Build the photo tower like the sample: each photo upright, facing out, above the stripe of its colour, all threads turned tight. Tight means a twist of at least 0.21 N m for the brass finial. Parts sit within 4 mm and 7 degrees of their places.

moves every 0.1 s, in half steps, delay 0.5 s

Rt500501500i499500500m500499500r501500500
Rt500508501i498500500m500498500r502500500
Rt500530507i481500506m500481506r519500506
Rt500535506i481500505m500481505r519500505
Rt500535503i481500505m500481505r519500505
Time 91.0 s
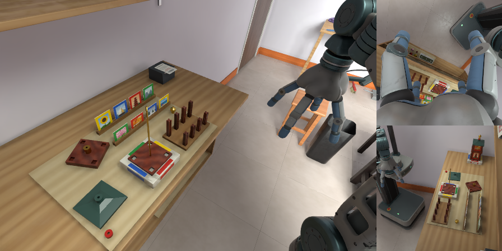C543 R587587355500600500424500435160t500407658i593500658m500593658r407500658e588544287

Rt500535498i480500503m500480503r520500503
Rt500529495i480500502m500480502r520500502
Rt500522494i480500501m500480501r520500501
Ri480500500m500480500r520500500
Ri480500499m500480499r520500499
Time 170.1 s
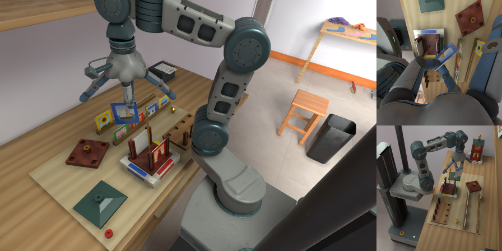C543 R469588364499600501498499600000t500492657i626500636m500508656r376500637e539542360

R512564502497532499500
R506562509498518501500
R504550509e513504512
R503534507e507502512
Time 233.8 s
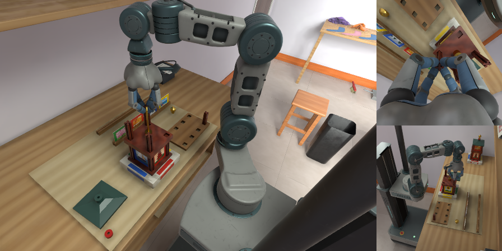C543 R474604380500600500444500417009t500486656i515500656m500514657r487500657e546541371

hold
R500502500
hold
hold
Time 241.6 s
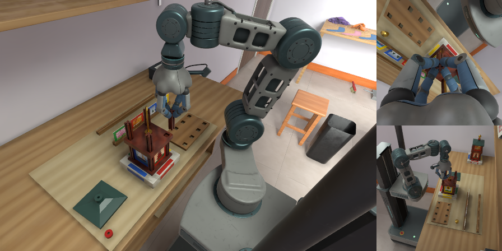C543 R494602372500600501444501417010t500487656i515500656m500516656r487500657e566542371

hold
hold
R500502500
hold
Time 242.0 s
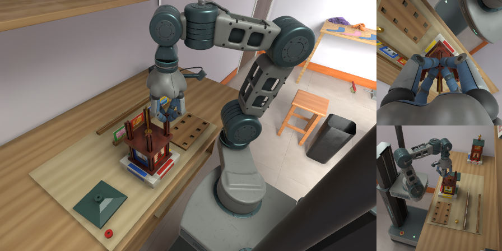C543 R492602369500600500444500417010t500487656i515500656m500516656r487500657e564542372

hold
hold
hold
R499504503500498500500
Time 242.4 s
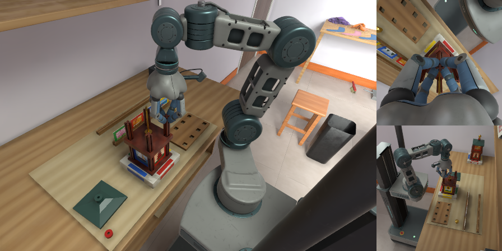C543 R492603368500600500444500417010t500487656i515500656m500516656r487500657e564542371

R499508503
R499510503
R500510500
R500510500
R500508500
R500508500
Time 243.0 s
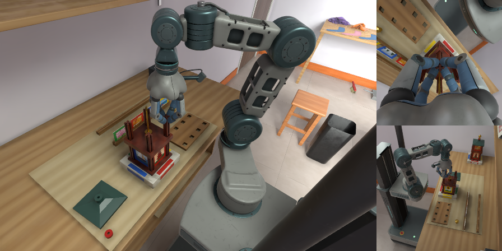C543 R492604369500600500444500417010t500487656i515500656m500516656r487500657e564542371

R500506500
hold
hold
R500500500
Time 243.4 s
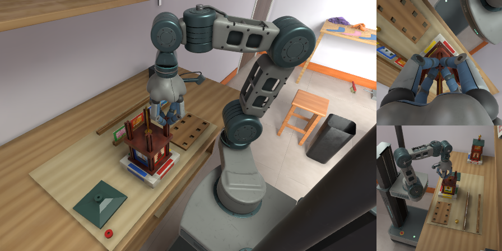C543 R492606369500600500444500417010t500487656i515500656m500516656r487500657e564541371

Rt500517491r528500481
Rt500513493i480500488m500480488r522500486
Rt500504498i493500497m500493497r508500496
Rt500499500i501500500m500501500r499500500
Rt500497500i503500500m500503500r497500500
Rt500495500i505500500m500505500r495500500
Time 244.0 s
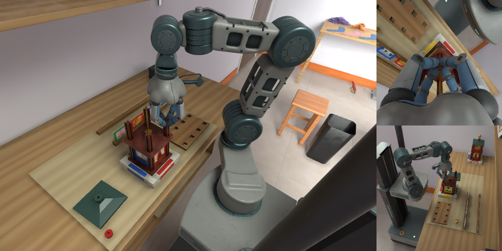C543 R492607369500600500444500417010t500487656i515500656m500516656r487500657e564541371

Rt500490500i509500500m500509500r490500500
hold
Ri504500501m500503501r494500501
R500498500r498500500
R500482500t500500501
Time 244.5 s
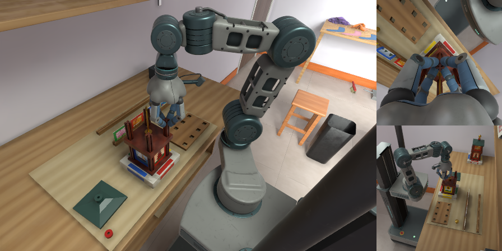C543 R492607369500600500444500417015t500484657i518500657m500518657r484500657e564541371

R500466500
R500464500
R500472500
R500484500
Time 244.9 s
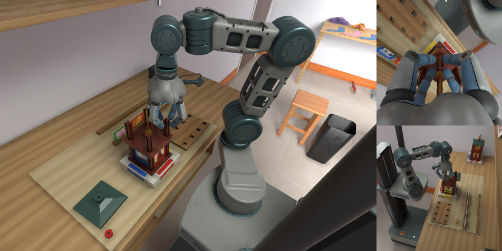C543 R492607369500600500444500417031t500475657i525500657m500525657r475500658e564542371

hold
hold
hold
Rt500507500i505500499m500495500r495500499
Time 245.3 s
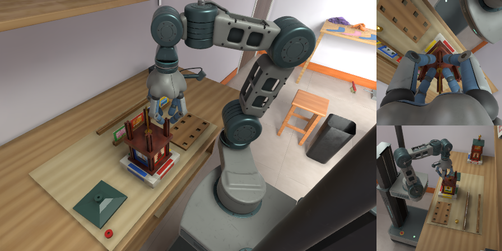C543 R492600369500600500444500417030t500476658i525500658m500524658r475500657e564542371

Ri512500503r488500503
Ri512500503m500494500r488500503
Ri512500503r488500503
Ri512500502m500498500r488500502
Ri512500502r488500502
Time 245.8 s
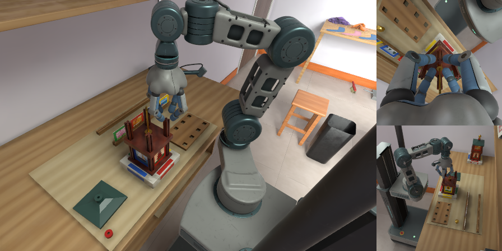C543 R492600369500600500444500417025t500479658i527500657m500522658r473500657e564542371

Ri512500502r488500502
Ri513500501r487500501
Ri513500501r487500501
Ri513500500r487500500
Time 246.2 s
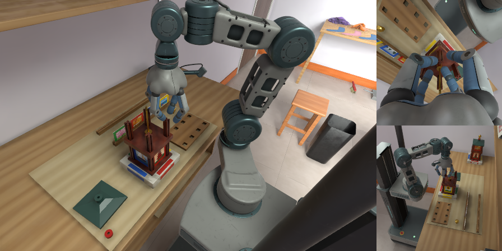C543 R492600369500600500444500417017t500482658i539500661m500518658r461500660e564542371

Ri513500500r487500500
Ri513500499r487500499
Ri513500499r487500499
R502496506i513500498r487500498
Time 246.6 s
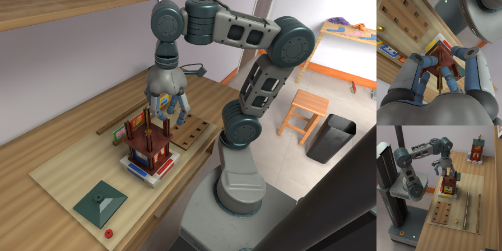C543 R492600369500600500444500417017t500482658i554500662m500518658r446500662e564542371

R505490517i513500498r487500498
R507488538i513500497r487500497
R511488560i513500497r487500497
R509496578i512500496r488500496
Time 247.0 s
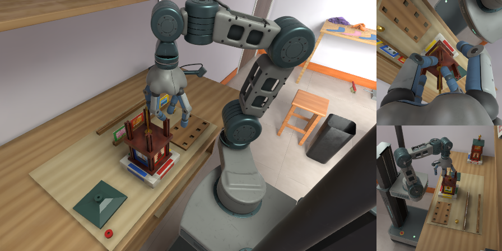C543 R492600369500600500444500417017t500482658i569500662m500518658r431500662e564542371

R507508588i512500496r488500496
R499526591500502500500i512500495r488500495
R493542591500506500500i512500495r488500495
R489554591503522501500i512500494r488500494
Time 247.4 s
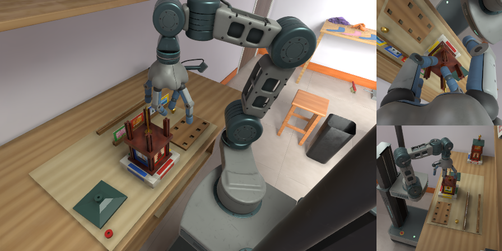C543 R493598376500600500445500417017t500482658i584500659m500518658r416500659e565541370

R484562590503544501500i512500494r488500494
R483562586503560501500i511500493r489500493e458508534
R483560586502570499500i511500493r489500493
R484558586502576499500i511500493r489500493
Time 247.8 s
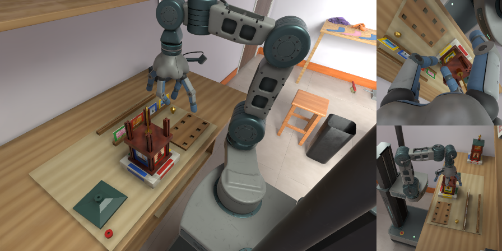C543 R494603395500600499443499418017t500482658i598500654m500518658r402500654e561541370

R484556586503580501500i510500492r491500494
R485554588503580501500i509500493r493500495
R488550589503580501500i508500493r493500495
R486546589502576499500i505500497r494500496
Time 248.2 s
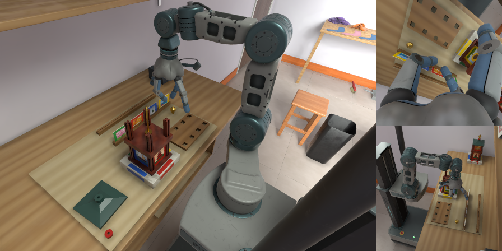C543 R491616414500600499416500445017t500482658i611500647m500518658r389500647e551542377

R488542589502570499500i504500497r495500496
R492538583503562501500r497500497
R492532572501550502500i501500498r497500497
R492524557499538503500i503500497r497500496
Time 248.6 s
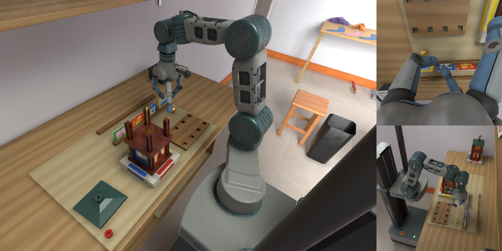C543 R488628435500600499400500507017t500482658i623500638m500518658r378500639e541546387

R495518543499528503500i503500497
R498518527501518502500r498500497
R499524513501508502500e500516515
R499528503498504501500i501500499r501500500
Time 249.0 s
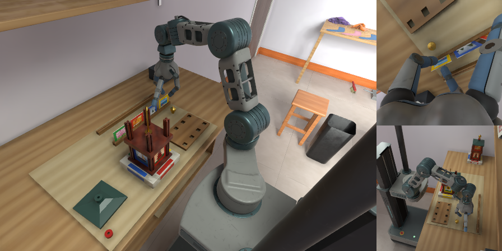C543 R487635450500600499410501543017t500482658i626500636m500518658r374500636e533552398

R502528499r501500501
R499520498
R497510499
hold
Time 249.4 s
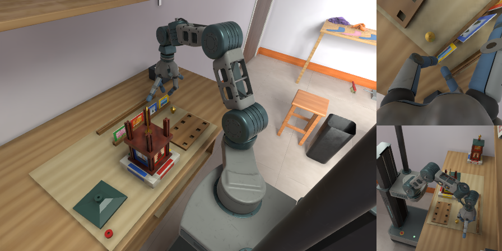C543 R486640456499600498417500556017t500482658i629500633m500518658r373500635e531556404

hold
hold
Rt500509499m500495500
hold
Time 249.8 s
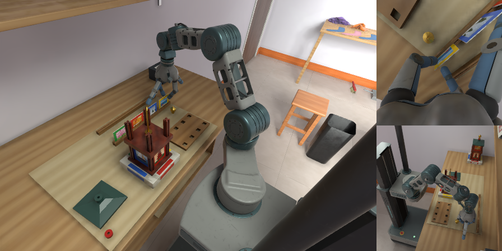C543 R486644456498600497417500556017t500482658i629500633m500518658r374500636e531557405

Rt500508499m500495500
Rm500494499
Rm500494499
Rt500502499
Rt500503499m500496499
Rt500504498m500494497
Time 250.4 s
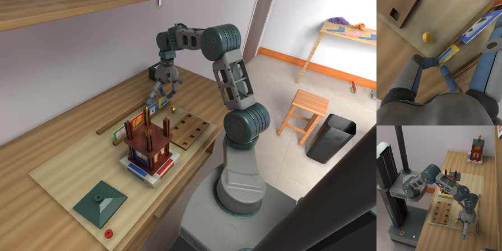C543 R486644456498600497417500556005t500490657i629500633m500514658r374500636e531557405

Rm500492496
Rt500504498m500492495
Rm500491495
Rm500491495
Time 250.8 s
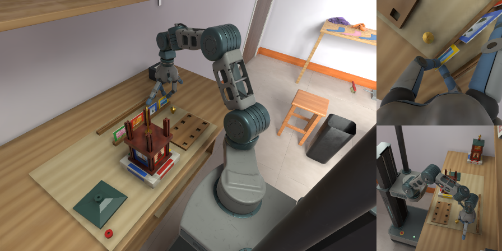C543 R486644456498600497417500556000t500492657i629500633m500509657r374500636e531557405

Rt500504497m500490494
R500492500
R500476500
R501468497501498502500
R501470491501494502500
R504472477502486499500
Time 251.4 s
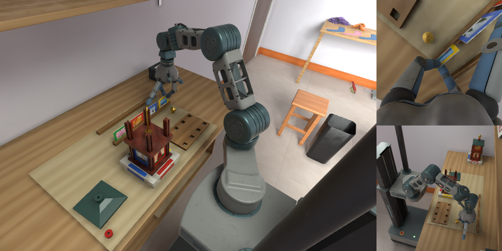C543 R486644456498600497417500556000t500492657i629500633m500508657r374500636e531557405

R502470456503476497500
R502458435505464496500
R503446419504452499500
R502438413502442499500
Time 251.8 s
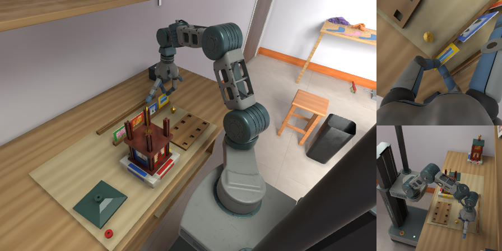C543 R486639455498600497416499555000t500491656i629500633m500508656r374500636e532555403

R500434412499434498500
R497430415499428498500
R492428419497424499500
R490424425497426499500
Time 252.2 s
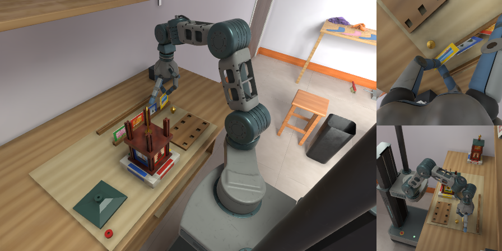C543 R486630443499600500405499532000t500491656i629500633m500508656r374500636e537549393

R483420429499430498500
R478420429499446498500
R477422425499470498500
R478430418499484498500
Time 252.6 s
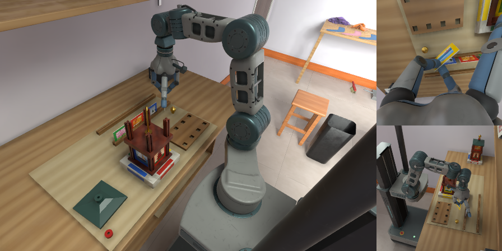C543 R486616425499600501402500482000t500491656i629500633m500508656r374500636e544544382

R481440409500484500500
R487452406500476500500
R491462407497466499500
R495474416497462499500
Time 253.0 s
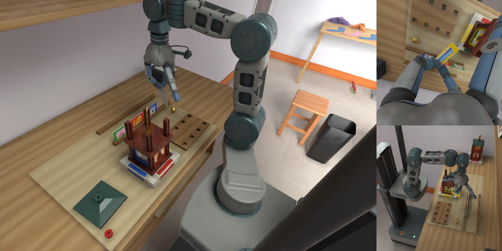C543 R482599410500600500416500446000t500491656i629500633m500508656r374500636e545542376

R498482430499466498500
R500488446500472500500
R500494461498480501500
R500502478497488499500
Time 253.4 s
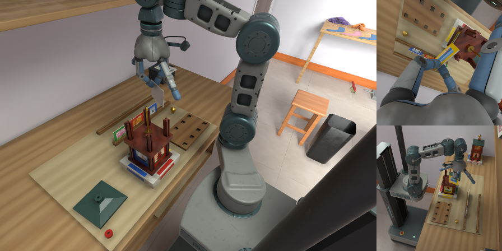C543 R479588388500600500429500430000t500491656i629500633m500508656r374500636e547541372

R501508491499494498500
R499510498
R500506500
R500504500
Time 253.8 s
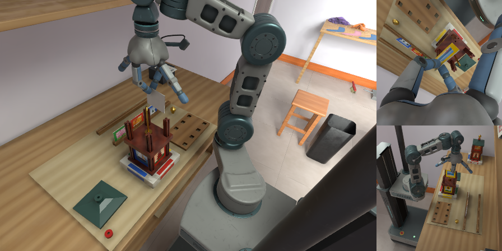C543 R479586379499600500442500418000t500491656i629500633m500508656r374500636e548541371

hold
hold
hold
hold
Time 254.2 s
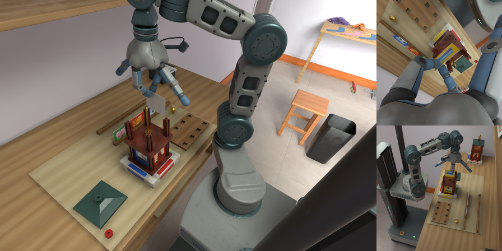C543 R479587377500600500445500417000t500491656i629500633m500508656r374500636e548541371

R499504498
R499506498
R499508498
R502506499
R506504498
R506504498
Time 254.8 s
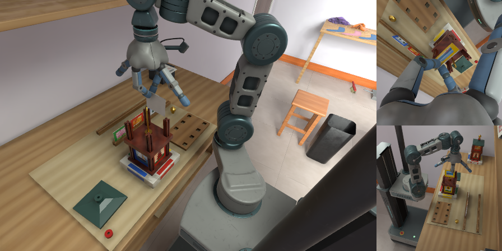C543 R479588377500600500444500417000t500491656i629500633m500508656r374500636e548541371

R504504499
R500506500
R498508501
R498508501
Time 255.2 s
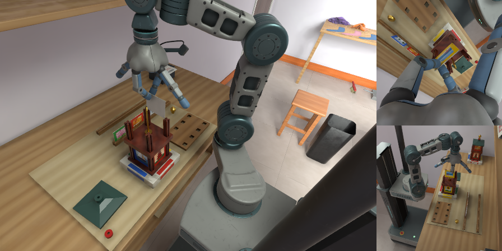C543 R479589377500600500444500417000t500491656i629500633m500508656r374500636e549541371

hold
R500502500
hold
hold
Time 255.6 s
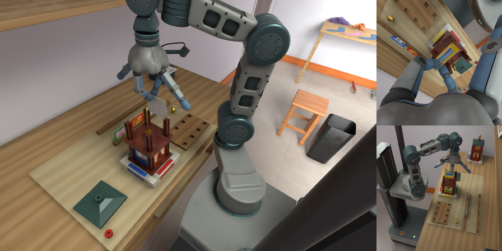C543 R479590377500600500444500417000t500491656i629500633m500508656r374500636e549541371

R500522500
R500544500
R501554502
R500554500
R502544499
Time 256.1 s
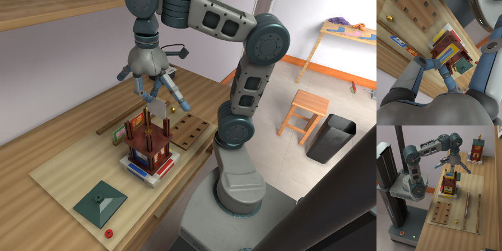C543 R479591377500600500444500417000t500491656i629500633m500508656r374500636e549541371

R501532502
R499518503
R496510501
R496508501
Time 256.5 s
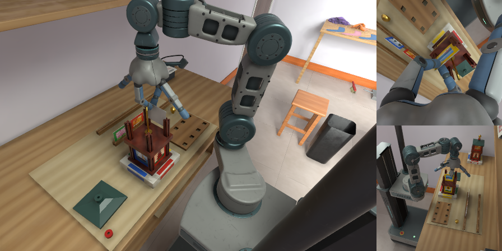C543 R479603377501600500445500417000t500491656i629500633m500508656r374500636e551541371

R498506501
R498504501
hold
hold
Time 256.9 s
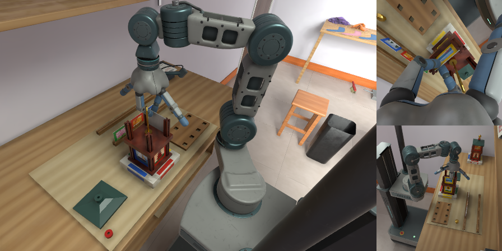C543 R479606377500600500444500417000t500491656i629500633m500508656r374500636e551541371

hold
Rt500492500m500505500
Rt500493499
Rt500493499
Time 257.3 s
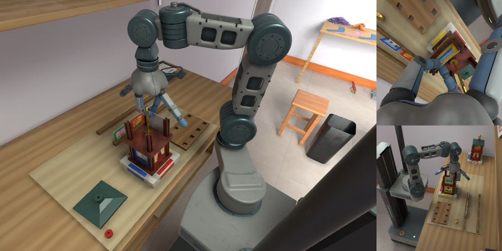C543 R479607377500600500444500417000t500491656i629500633m500508656r374500636e550541371

Rt500497501m500505501
Rt500499502m500504501
hold
Rt500501501
hold
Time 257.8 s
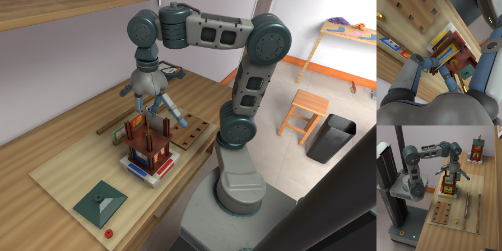C543 R479607377500600500444500417008t500485655i629500633m500512656r374500636e550541371

hold
hold
R500482500
R501466502
R500462506
